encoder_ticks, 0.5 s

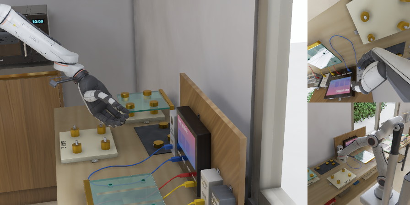R joints -13 15 117 -87 45 -56, 670 -76 200, 60 -80 -10, 20 26 -94, 62, tips 21 25 177, 30 108 178, 6 108 177, -18 109 173, -39 112 155. Torso joints 510. Base. Camera 554 -1736 829, 14 93 -34, 99 -16 -3
1899,2220,3384,1057,2555,1410,62,21,25,177,30,108,178,6,108,177,-18,109,173,-39,112,155,510,0,0,2048

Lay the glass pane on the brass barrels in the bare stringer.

1982,2455,3123,1101,2915,1082,62,21,24,177,30,108,178,6,108,177,-18,109,172,-39,113,155,510,0,0,2048
